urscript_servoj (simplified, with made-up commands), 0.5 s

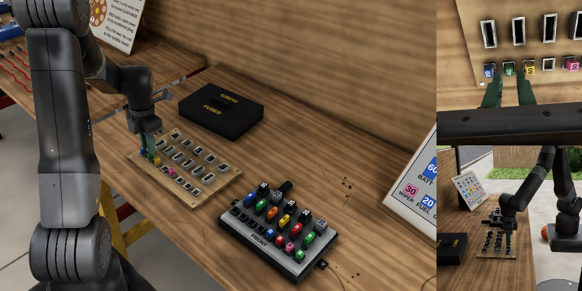R joints -44 36 97 0 47 45, 421 263 63, 0 0 -100, -1 -100 0, 20. Torso joints 449. Base. Camera -56 -493 795, 55 54 -64, 70 -72 -1
servoj([-0.7749, 0.6228, 1.6955, -0.0001, 0.8198, 0.7825])
rq_move(209)
set_torso([0.449])
set_base([0.000, 0.000, 0.0000])

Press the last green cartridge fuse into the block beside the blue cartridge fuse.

servoj([-0.7735, 0.6632, 1.7057, -0.0002, 0.7695, 0.7813])
set_base([0.000, 0.000, -0.0002])
